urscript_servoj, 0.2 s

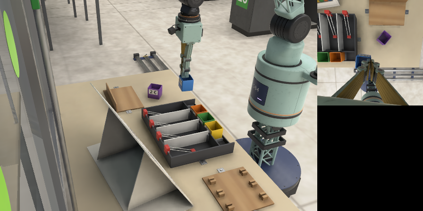R joints -5 24 127 -3 30 15, 603 38 144, 0 -2 -100, -13 -99 2, 2. Torso joints 122. Camera 1158 1164 754, -30 -79 -53, -94 35 1
servoj([-0.0796, 0.4103, 2.2104, -0.0462, 0.5217, 0.2546])
rq_move(253)
set_torso([0.122])

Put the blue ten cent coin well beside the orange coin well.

servoj([-0.1588, 0.4227, 2.1874, 0.0023, 0.5308, 0.2002])
rq_move(255)
